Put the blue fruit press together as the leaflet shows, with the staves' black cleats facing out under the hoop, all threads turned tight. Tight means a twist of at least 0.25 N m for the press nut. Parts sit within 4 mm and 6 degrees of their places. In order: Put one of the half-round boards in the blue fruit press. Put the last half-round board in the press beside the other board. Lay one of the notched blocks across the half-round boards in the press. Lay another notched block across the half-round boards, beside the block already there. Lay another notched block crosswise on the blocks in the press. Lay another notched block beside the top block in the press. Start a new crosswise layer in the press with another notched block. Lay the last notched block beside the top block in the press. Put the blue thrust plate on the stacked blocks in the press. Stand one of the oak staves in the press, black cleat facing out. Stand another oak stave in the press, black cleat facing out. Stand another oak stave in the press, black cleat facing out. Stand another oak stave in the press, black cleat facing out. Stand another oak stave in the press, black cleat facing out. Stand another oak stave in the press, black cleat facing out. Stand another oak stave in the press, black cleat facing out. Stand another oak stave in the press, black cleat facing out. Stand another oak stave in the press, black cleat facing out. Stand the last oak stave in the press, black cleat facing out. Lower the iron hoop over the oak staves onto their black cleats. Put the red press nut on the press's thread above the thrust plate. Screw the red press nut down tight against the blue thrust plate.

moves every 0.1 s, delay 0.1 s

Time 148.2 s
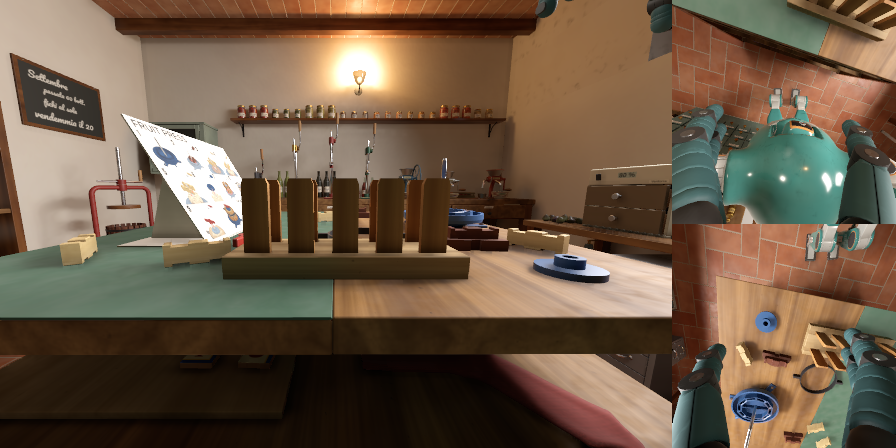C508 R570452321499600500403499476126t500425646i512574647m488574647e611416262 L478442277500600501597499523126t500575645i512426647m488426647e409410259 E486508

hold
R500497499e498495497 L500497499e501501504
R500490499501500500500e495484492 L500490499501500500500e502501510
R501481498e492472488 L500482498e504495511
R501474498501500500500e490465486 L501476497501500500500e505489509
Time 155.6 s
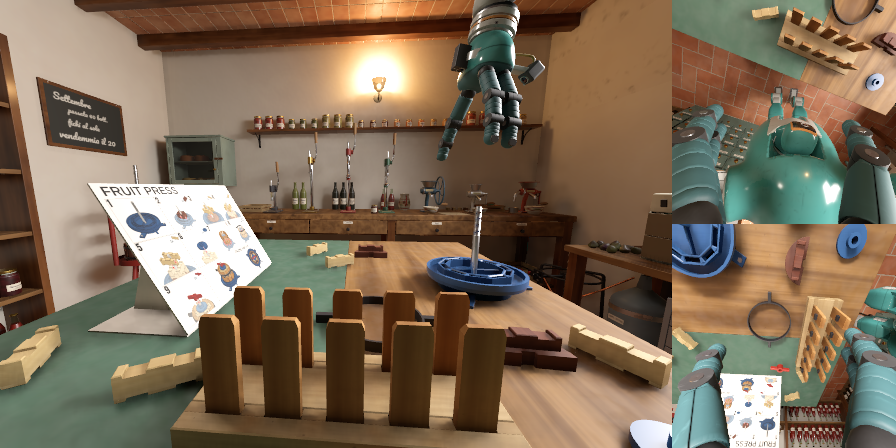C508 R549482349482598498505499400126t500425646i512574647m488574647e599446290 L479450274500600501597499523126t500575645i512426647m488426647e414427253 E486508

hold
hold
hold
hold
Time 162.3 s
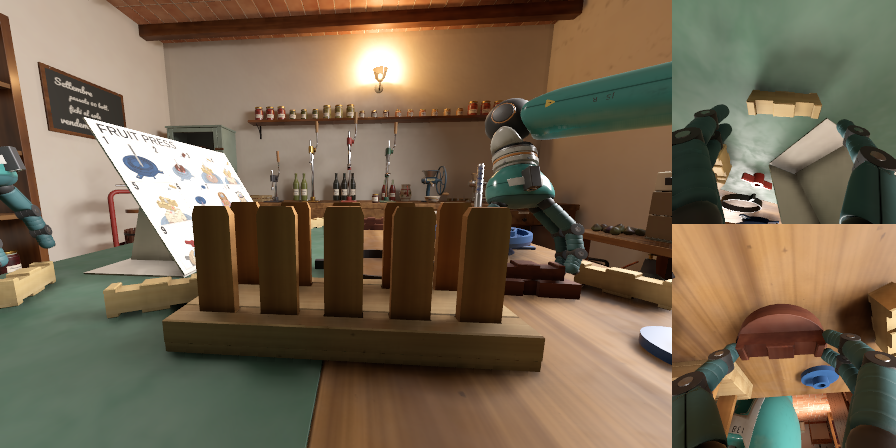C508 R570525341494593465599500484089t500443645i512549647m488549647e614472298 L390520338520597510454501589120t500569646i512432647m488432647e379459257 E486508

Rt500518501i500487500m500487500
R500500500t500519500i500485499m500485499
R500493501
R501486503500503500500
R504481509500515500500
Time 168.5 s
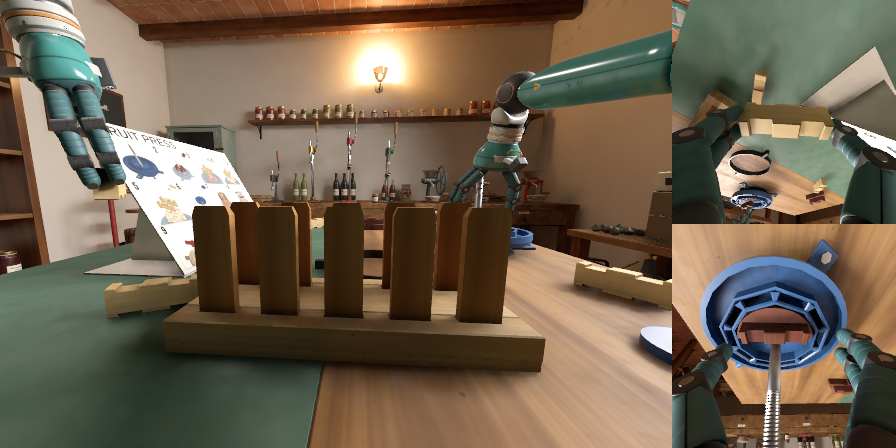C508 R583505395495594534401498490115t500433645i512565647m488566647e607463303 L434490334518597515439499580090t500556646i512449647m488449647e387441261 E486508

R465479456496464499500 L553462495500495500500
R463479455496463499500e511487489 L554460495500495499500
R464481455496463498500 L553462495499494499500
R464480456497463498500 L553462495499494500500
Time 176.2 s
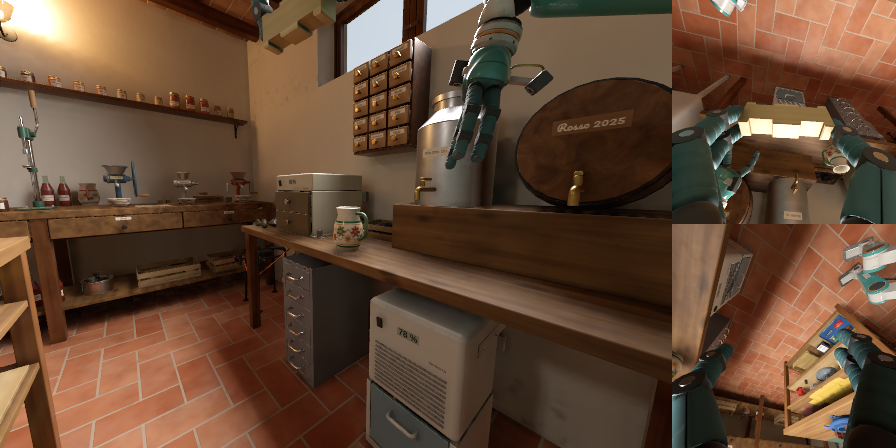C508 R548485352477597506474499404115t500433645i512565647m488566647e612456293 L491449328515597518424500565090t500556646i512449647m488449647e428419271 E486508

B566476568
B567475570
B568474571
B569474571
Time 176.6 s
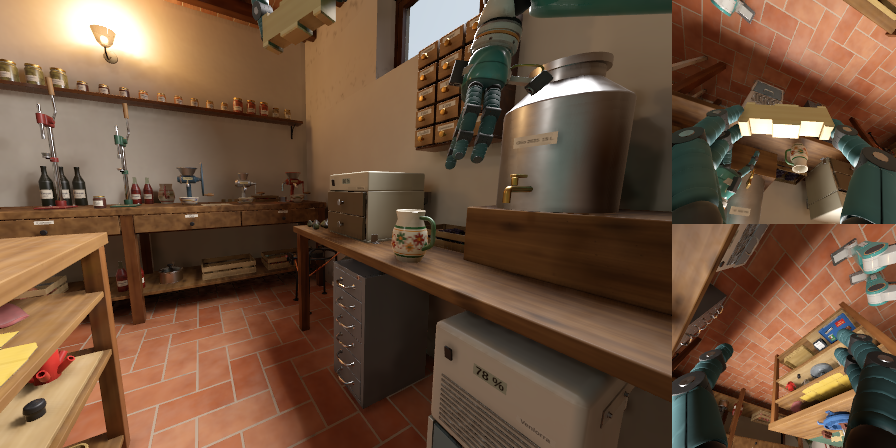C508 R548486352477597506474499404115t500433645i512565647m488566647e612456292 L491450328516597517424500565090t500556646i512449647m488449647e428419271 E486508

B570474572
B570474572
B570474573
B570474573
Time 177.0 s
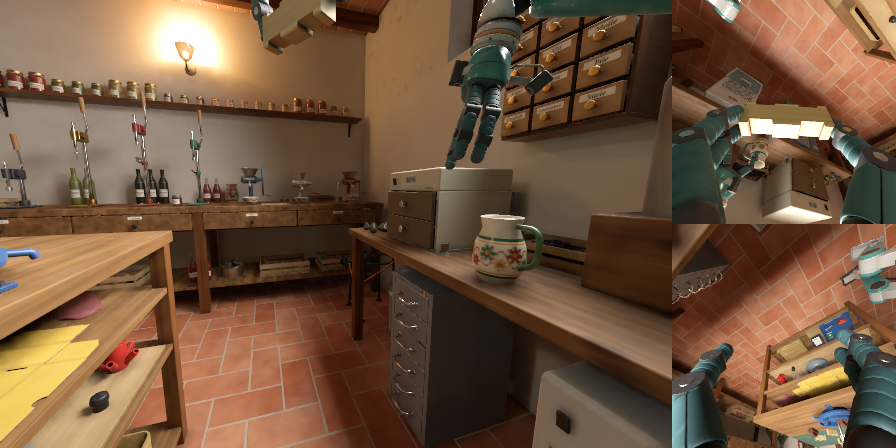C508 R548486352477597506474499404115t500433645i512565647m488566647e612456292 L491450328515597517424500565090t500556646i512449647m488449647e428419271 E486508

B570474572
B569475571
B569475572
B568475571
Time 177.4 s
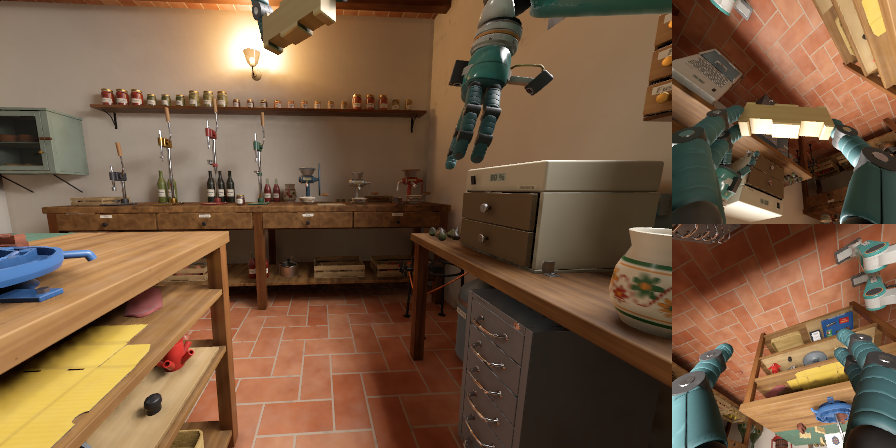C508 R548486352477597506474499404115t500433645i512565647m488566647e612456292 L491449328515597517424500565090t500556646i512449647m488449647e428419271 E486508

B566475569
B564476566
B562476565
B561477563
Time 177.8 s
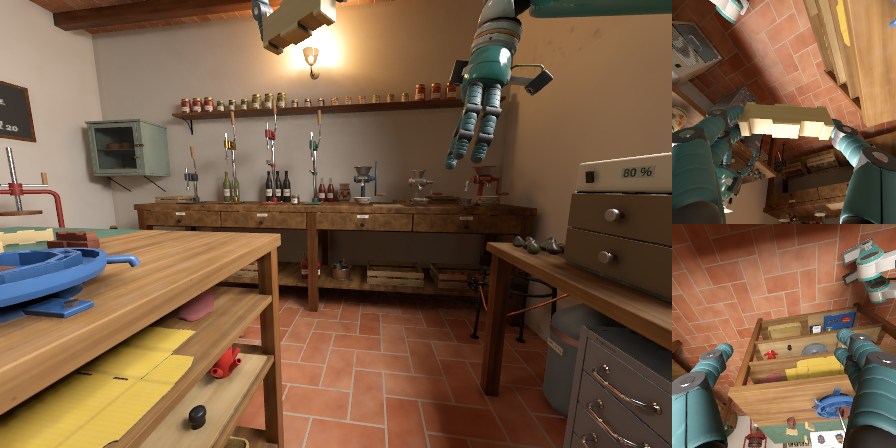C508 R548485352477597506474499404115t500433645i512565647m488566647e612456293 L491449328515597517424500565090t500556646i512449647m488449647e428419271 E486508

B558477561
B556478558
B553479555
B550481552
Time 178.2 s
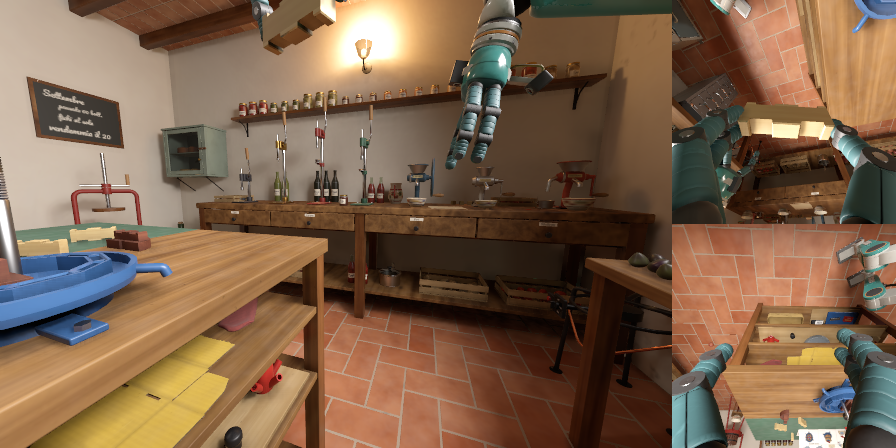C508 R548486352477597505474499404115t500433645i512565647m488566647e612456293 L491450328515597517424500565090t500556646i512449647m488449647e428419271 E486508

Lt500481500i500514499m500514499 B547482550
B544482546
B541483543
B538485539
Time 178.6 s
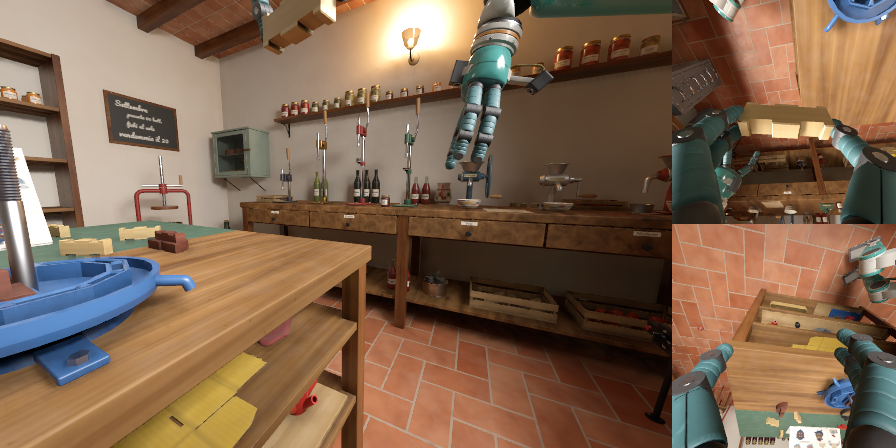C508 R548485352477597506474499404115t500433645i512565647m488566647e612456295 L491450328516597517424501565090t500556646i512449646m488449646e428419272 E486508

B534486536
B530487532
B526489528
B523491524
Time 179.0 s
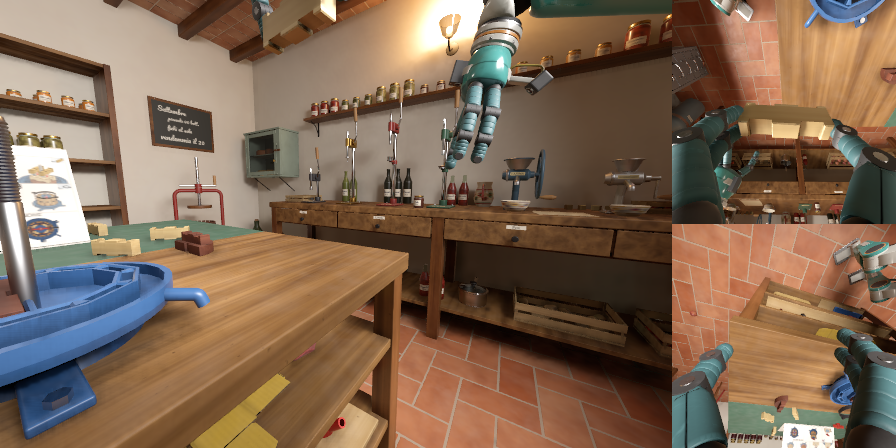C508 R548486352477597505474499404115t500433645i512565647m488566647e612456296 L491450328516597517424501565090t500556646i512449646m488448646e427419272 E486508

B519492520
B514493515
B510495511
B506497507
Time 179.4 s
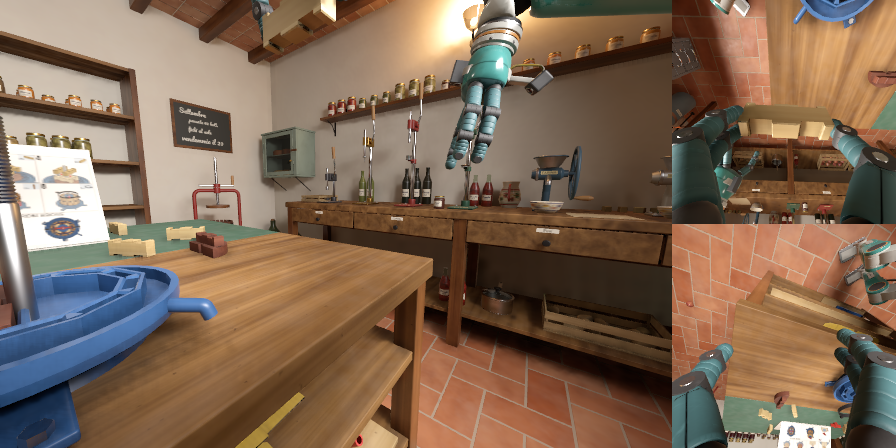C508 R548486352477597505474499404115t500433645i512565647m488566647e611456298 L491450328516597517424501565090t500556646i512449646m488448646e427419272 E486508

hold
hold
hold
hold
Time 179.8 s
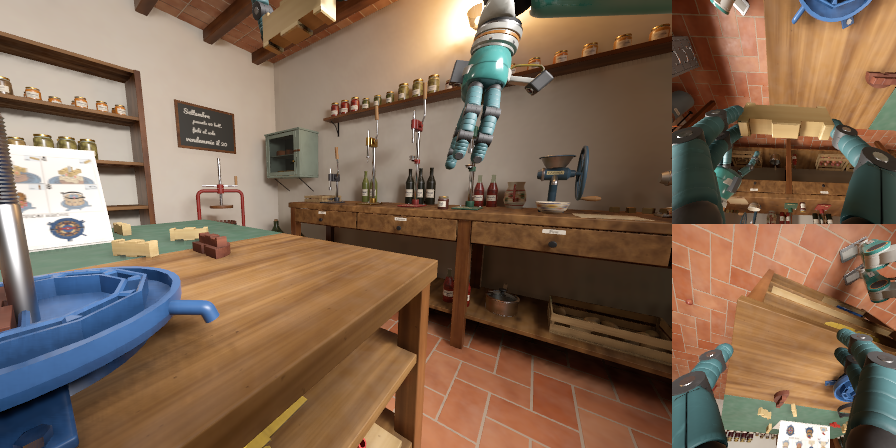C508 R548485352477597506474499404115t500433645i512565647m488566647e611456299 L491449328515597517424500565090t500556646i512448646m488448646e427419273 E486508

hold
hold
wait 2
B500499502
B501496509
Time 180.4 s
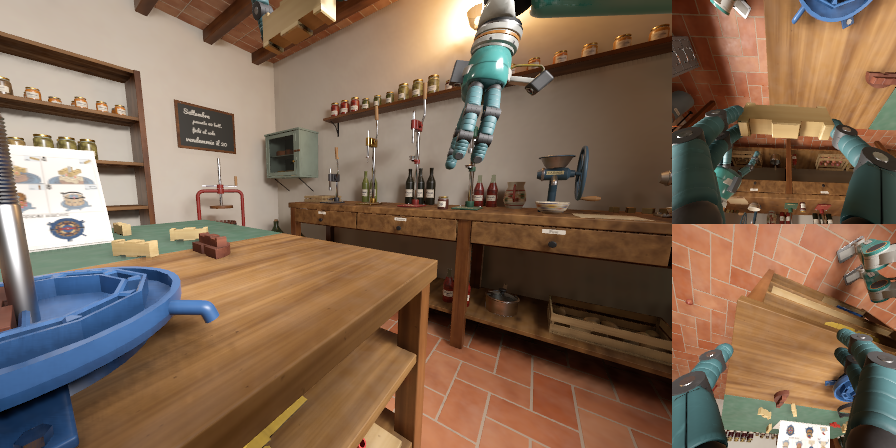C508 R548485352477597506474499404115t500433645i512565647m488566647e611456299 L491449328515597517424500565090t500556646i512448646m488448646e427419273 E486508

B502492519
B503488529
B504483539
B504480548
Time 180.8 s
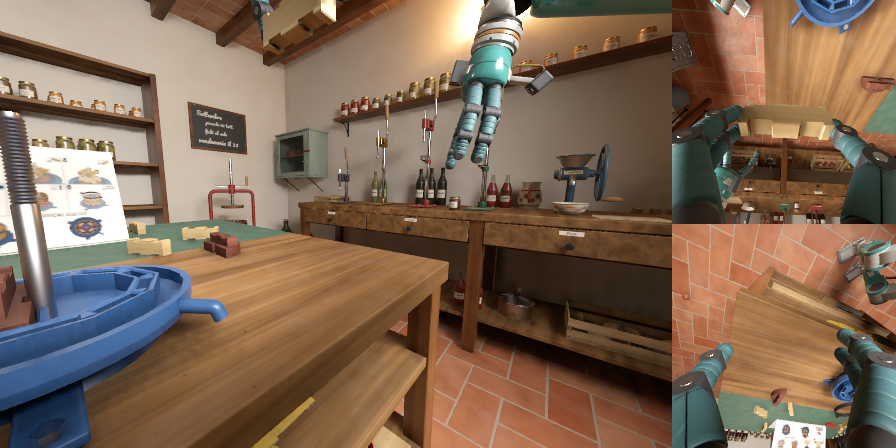C508 R548485352477597506474499404115t500433645i512565647m488566647e610456301 L491449328516597517424500565090t500556646i512448646m488448646e427419272 E486508

B505477555
B507474562
B508471567
B508469572
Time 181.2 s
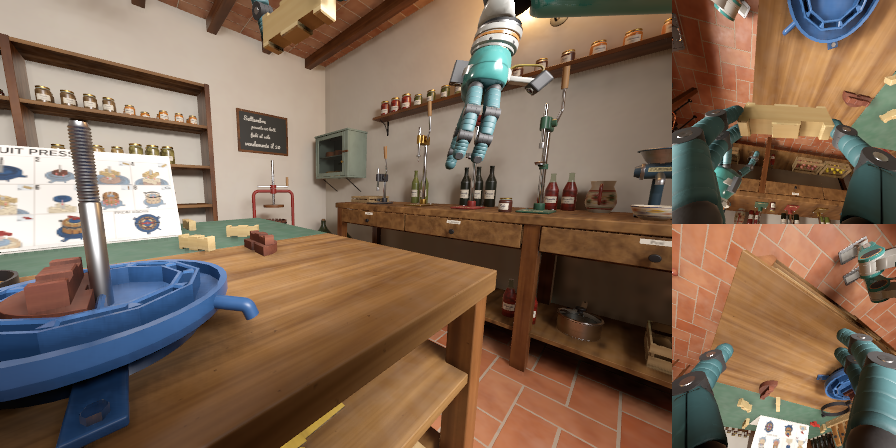C508 R548485352477597506474499404115t500433645i512565647m488566647e611456299 L491449328516597518424500565090t500556646i512448646m488448646e427419273 E486508

B508468577
B509468579
B509467580
B509466579
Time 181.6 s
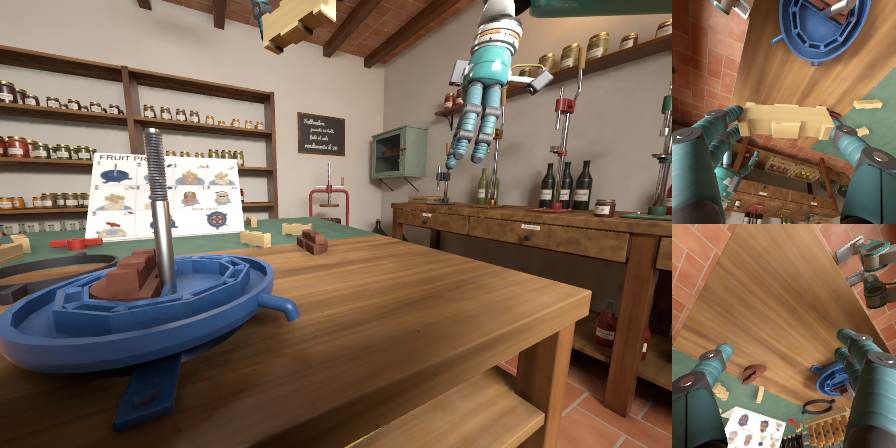C508 R548485352477597506474499404115t500433645i512565647m488566647e611456299 L491449328516597518424500565090t500556646i512448646m488448646e427419273 E486508

B509467578
B508469575
B508470571
B507473565
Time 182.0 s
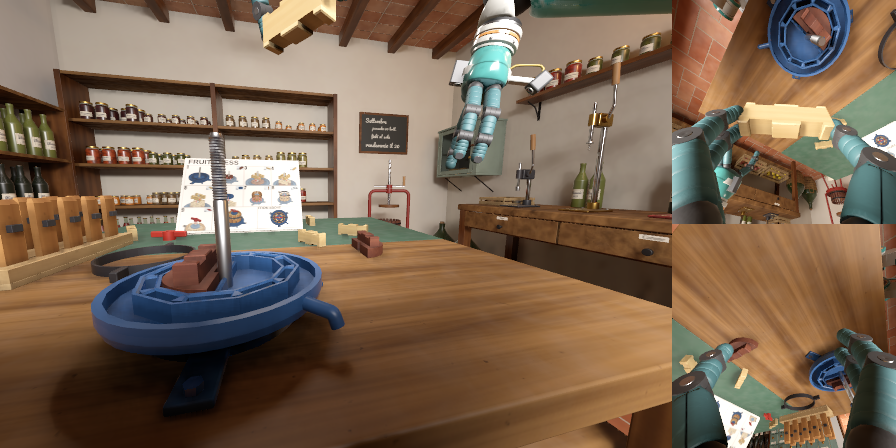C508 R548485352477597506474499404115t500433645i512565647m488566647e611456299 L491449328515597517424500565090t500556646i512449646m488448646e427419273 E486508

B506475559
B505478552
B505482544
B504486534
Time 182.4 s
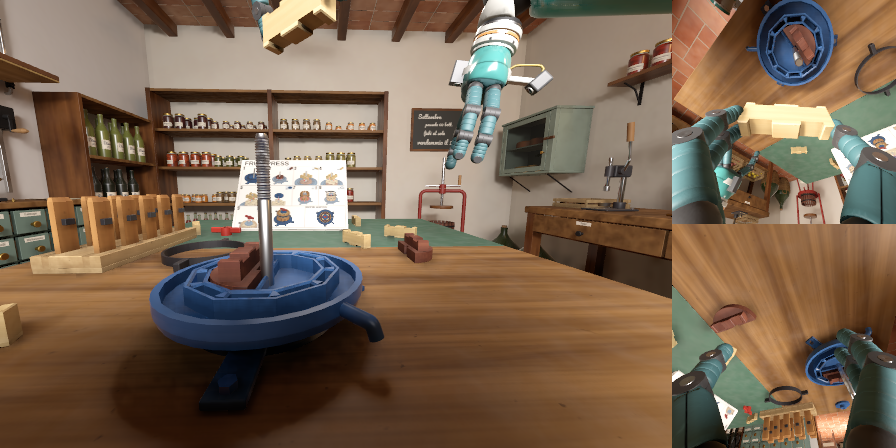C508 R548485352477597506474499404115t500433645i512565647m488566647e611456299 L491449328516597517424500565090t500556646i512449646m488448646e427419273 E486508

B502489525
B501493515
B500498506
hold
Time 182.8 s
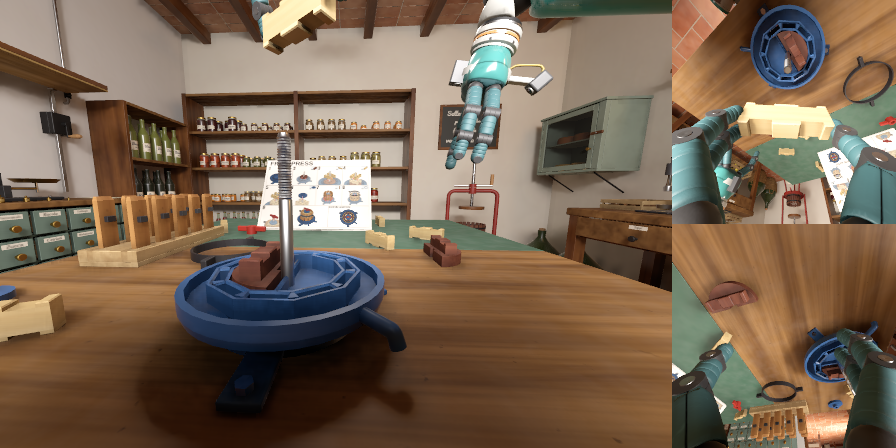C508 R548486352477597506474499404115t500433645i512565647m488566647e611456299 L491449328515597517424500565090t500556646i512449646m488448646e427419273 E486508

hold
hold
hold
R503507507500499500500 L495504500500505500500
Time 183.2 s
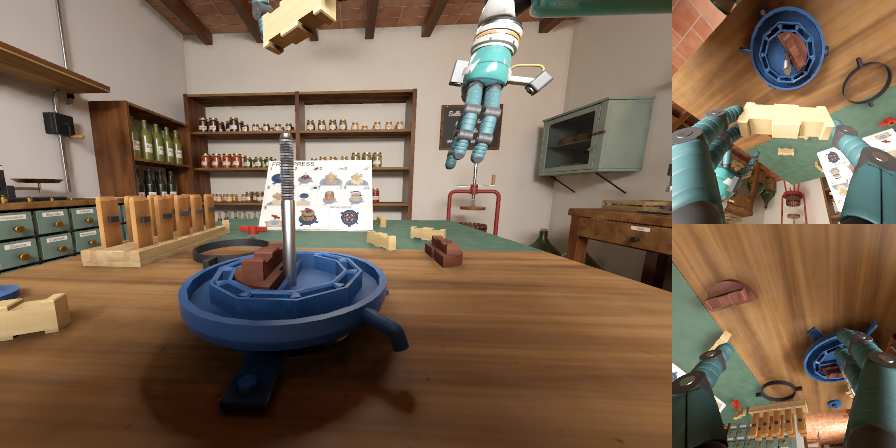C508 R548485352477597506474499404115t500433645i512565647m488566647e611456299 L491449328516597517424500565090t500556646i512449646m488448646e427419273 E486508

R504514514500497500500 L488510500500511500500
R507525526500495499500 L478518500500518500500
R511534536500493499500 L470524500500526500500
R513541541500492499500 L461531500499534500500
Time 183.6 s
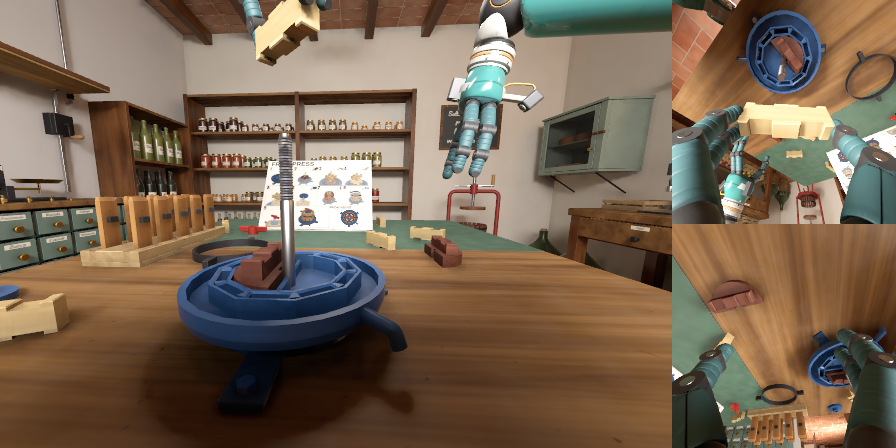C508 R550491358477597505478499402115t500433645i512565647m488566647e609459301 L486454328518597515435500576090t500556646i512448646m488448646e421422274 E486508

R513541542501492499500 L455536499499540500500
R512536536501493499500 L453538499500543499500
R510529530501495499500 L453538499500543499500
R507519521501497499500 L458534499500539500500
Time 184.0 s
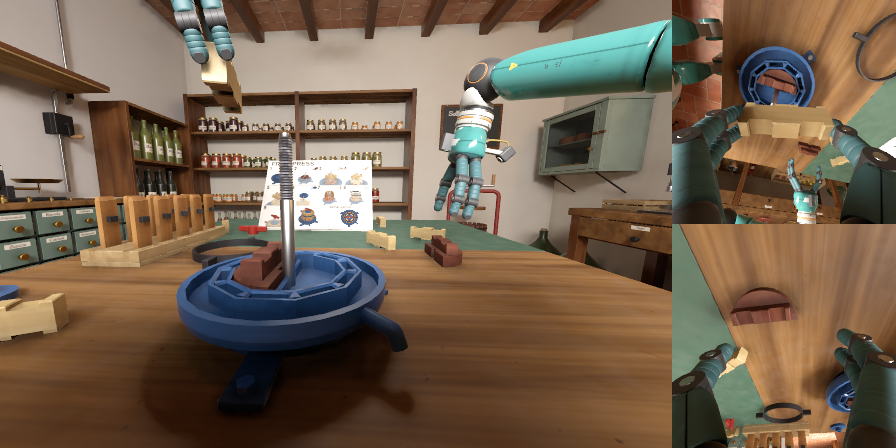C508 R556508375477597502489499401115t500433645i512565647m488566647e600466308 L467469327523597503487500599090t500556646i512448646m488448646e405436273 E486508

R504511513501498500500 L465529499500533500500
R502505506 L472523499500527500500
L477519500500522500500
R500500500500500499500 L484513500500515500500
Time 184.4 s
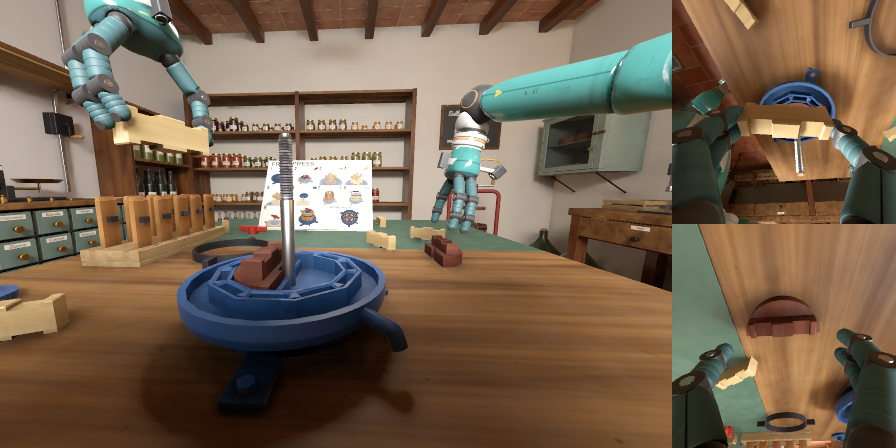C508 R558514382477597502493500400115t500433645i512565647m488566647e595469311 L451482327522597491537500593090t500556646i512448646m488448646e397446273 E486508

L490508500500509501500
R500500500 L495504500500505501500
hold
hold
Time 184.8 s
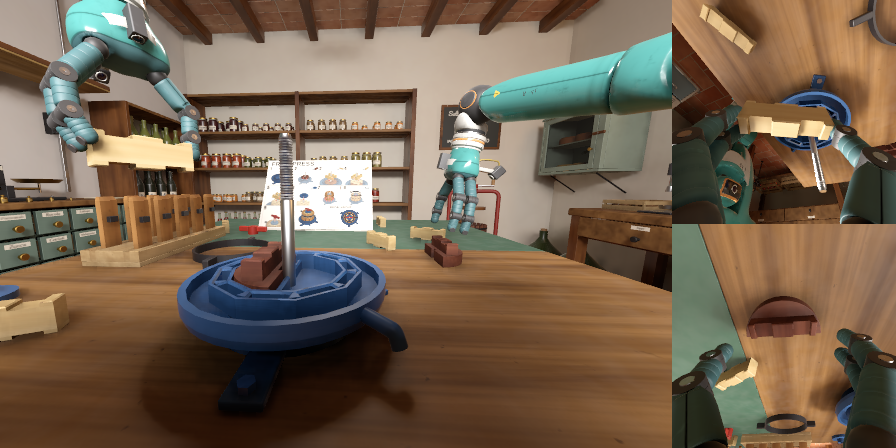C508 R558515382478597501493500400115t500433645i512565647m488566647e595469311 L446486327519597487552501586090t500556646i512448646m488449646e396449272 E486508

hold
R501504500501500502500t500506500i500495500m500495500
R502509500501500503500
R502514500
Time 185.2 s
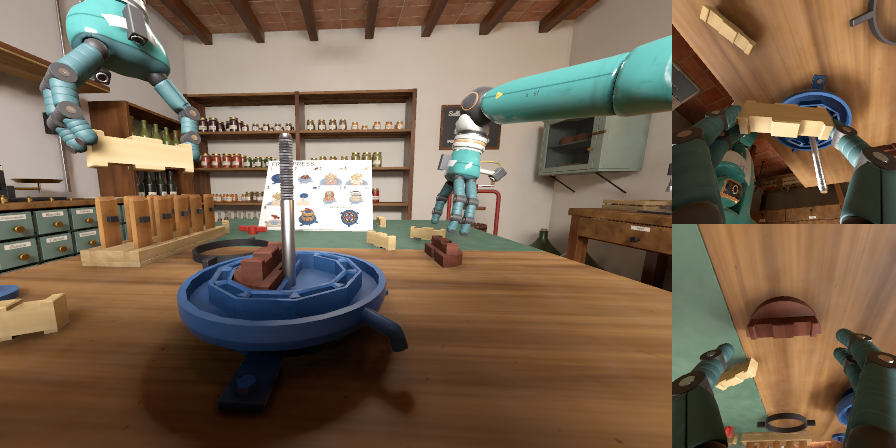C508 R558516382476597502493501400110t500436645i512563647m488563647e596469311 L446486327519597488552501586090t500556646i512448646m488449646e396449273 E486508

R500518500500499501500t500502500i500496500m500496500
R499518500t500501500i500495500m500495500
R499515500t500502500
R500509500t500503500i500495500m500495500
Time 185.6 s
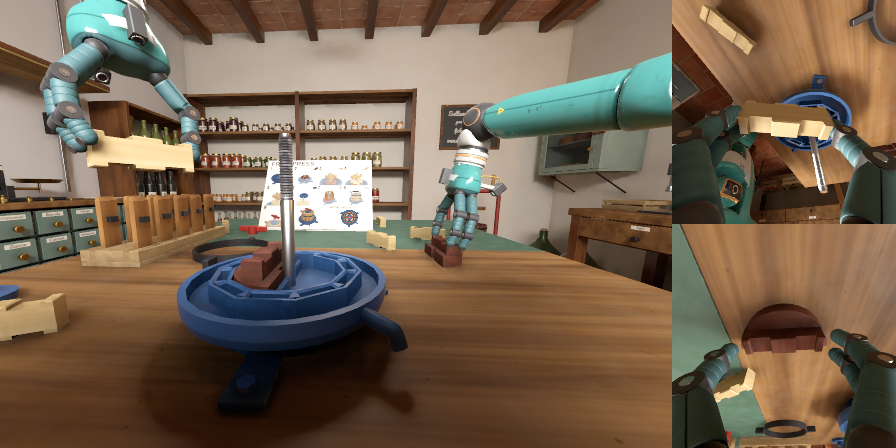C508 R558523382475597502494501400101t500440645i512558647m488558647e597473310 L446486327519597488552501586090t500556646i512448646m488449646e396449272 E486508

R500506500t500503500i500495500m500495500
R500503500t500503500i500495500m500495500
R500502500t500503500i500495500m500495500
Rt500504500i500495500m500495500
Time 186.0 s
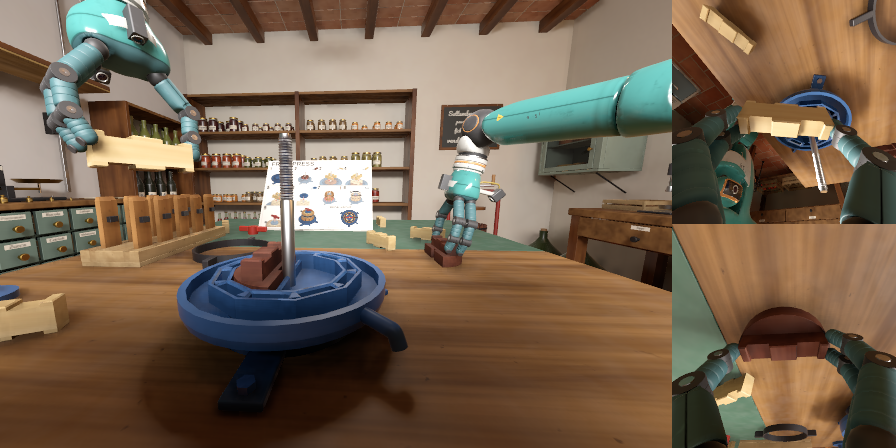C508 R558525382475597502494501400093t500443645i512553647m488553647e597474310 L446486327519597488552501586090t500556646i512448646m488449646e396449273 E486508

Rt500504500i500495500m500495500
Rt500502500i500498500m500498500
Rt500508501i500494501m500494501
Rt500515500i500489500m500489500
Rt500517500i500487500m500488500
Rt500518500i500486500m500486500
R499493499t500518500i500485500
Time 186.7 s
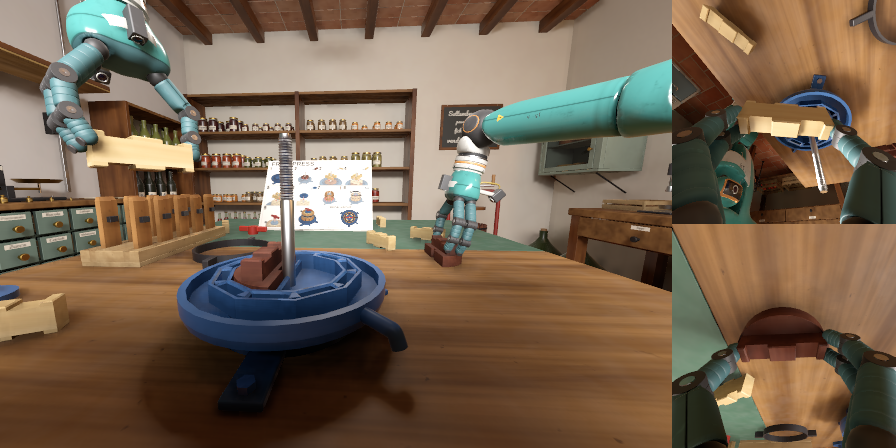C508 R558525382475597502494501400087t500446645i512550647m488550647e597474310 L446486327519597488552501586090t500556646i512448646m488449646e396449273 E486508

R497486497
R488480489
R477478479
R466479469
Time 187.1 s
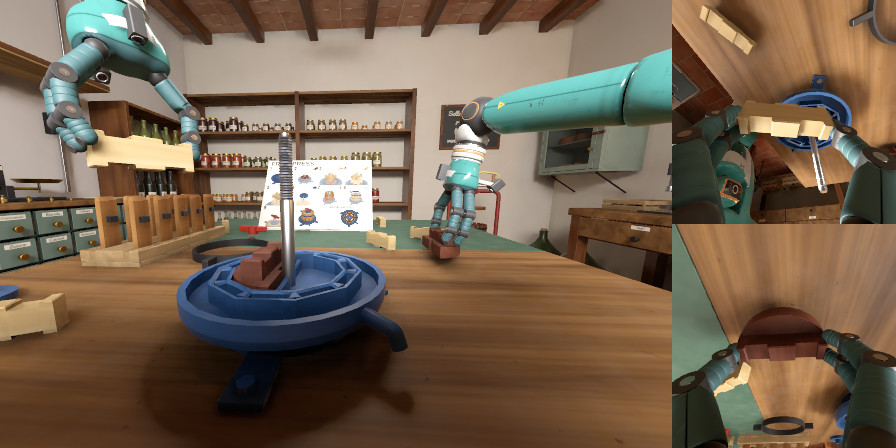C508 R553518377475597502494501400087t500446645i512549647m488549647e599471309 L446486327519597488552501586090t500556646i512448646m488449646e396448272 E486508

R459482462500501500500
R457484459
R456484459
R456484459
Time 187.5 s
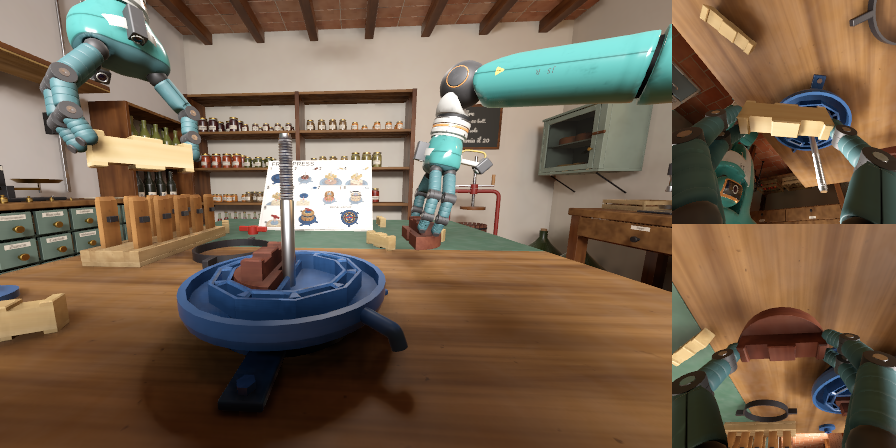C508 R537511362476597503493501400087t500446645i512549647m488549647e602469307 L446486327519597487552501586090t500556646i512448646m488449646e396449273 E486508

R455485459499500500500e489491506
R455487459
R455489458
R456494459499500499500
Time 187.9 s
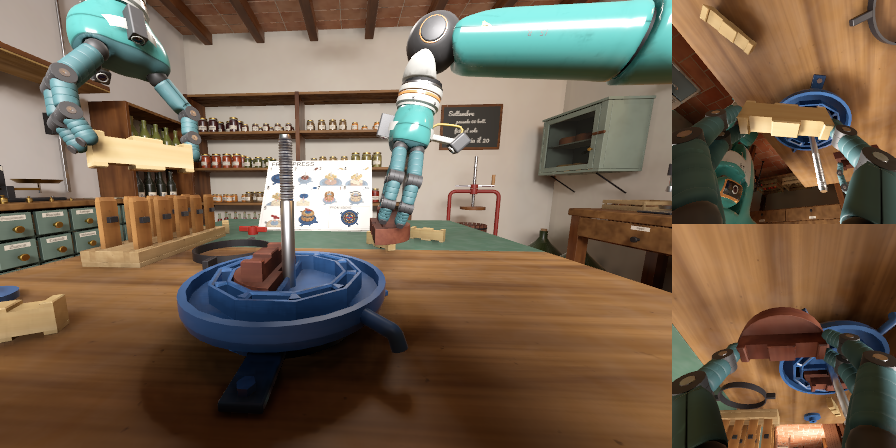C508 R518506344476597502492501400087t500446645i512549647m488549647e598466309 L446486327519597488552501586090t500556646i512448646m488449646e396449272 E486508

R458496462
R464500467
R471503473
R480503481
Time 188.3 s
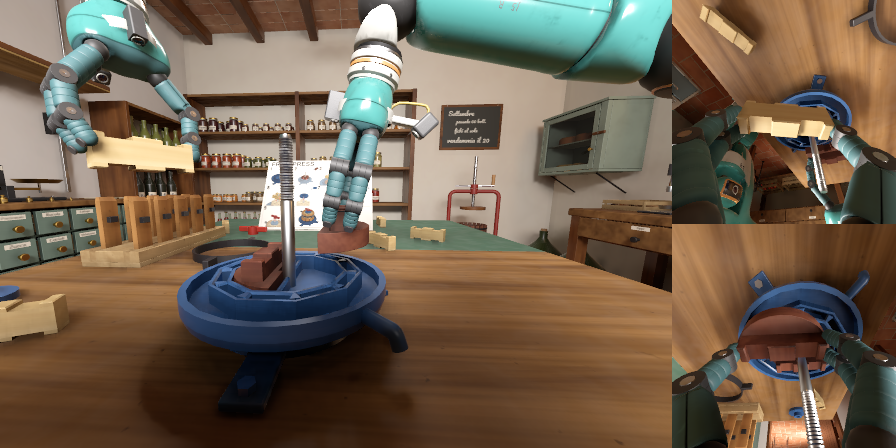C508 R501505328478597502492500400087t500446645i512549647m488549647e587466315 L446486327519597487552501586090t500556646i512448646m488449646e396449272 E486508

R488502489
R494501495
hold
hold
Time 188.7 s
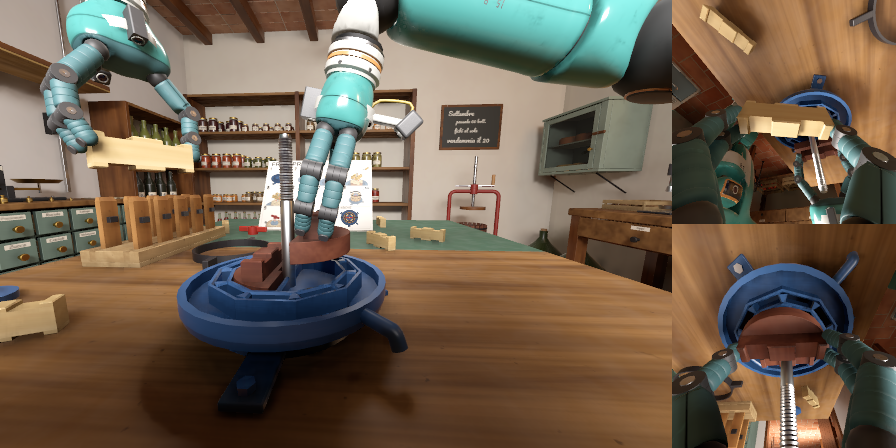C508 R496506324477597502492500400087t500446645i512549647m488549647e582466316 L446486327519597488552501586090t500556646i512448646m488449646e396449272 E486508

R500500500
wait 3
R494503499500499500500
R490508498500498500500
R492512498
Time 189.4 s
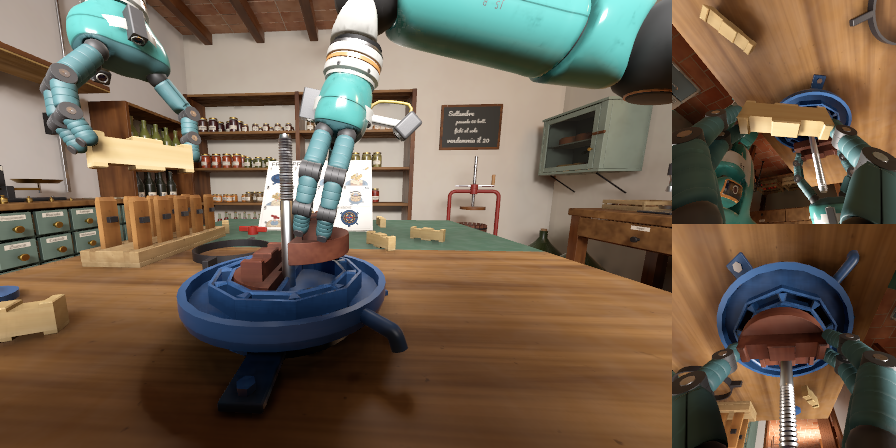C508 R495507324477597502493500400087t500446645i512549647m488549647e581467317 L446486327519597488552501586090t500556646i512448646m488449646e396449272 E486508

R497514499
R500514500
R501514500
R500513500
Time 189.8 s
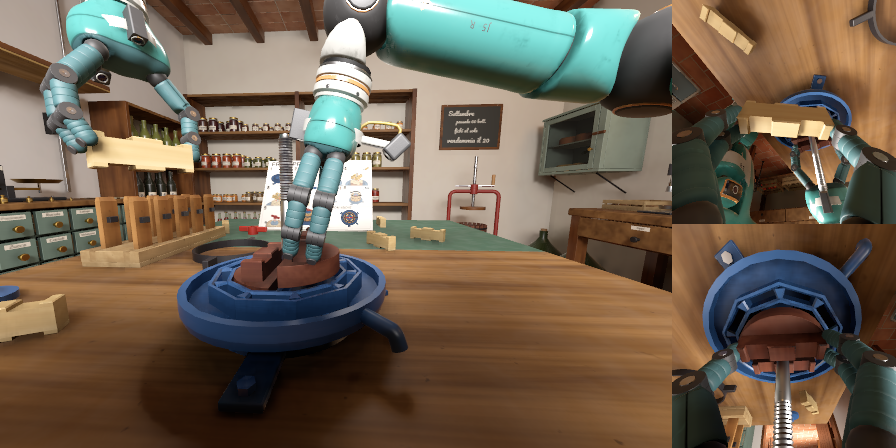C508 R493512323477597501494500400087t500446645i512549647m488549647e579470317 L446486327519597488552501586090t500556646i512448646m488449646e396449272 E486508

R500511500
R500506500
hold
hold
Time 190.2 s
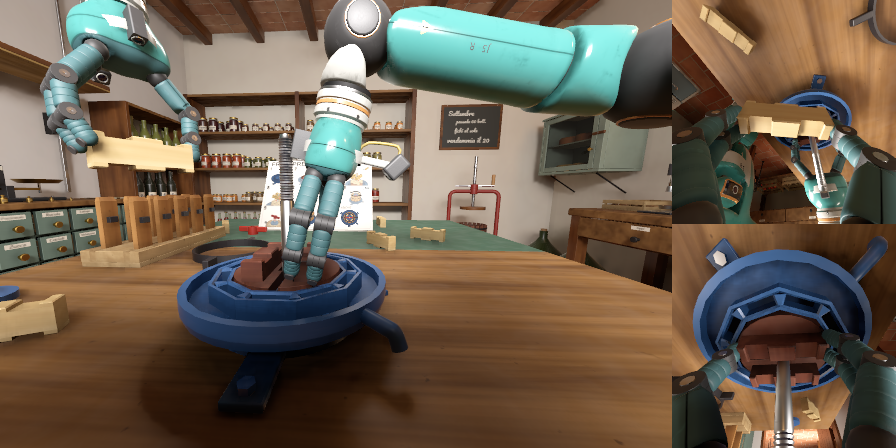C508 R493517323477597501494500400087t500446645i512549647m488549647e580472317 L446486327519597488552501586090t500556646i512448646m488449646e396449272 E486508

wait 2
Rt500509500i500493500m500493500
Rt500499500i500500501m500500501
Rt500498500i500502500m500502500
Rt500498500i500503500m500503500
R500498500t500497500i500503500m500504500
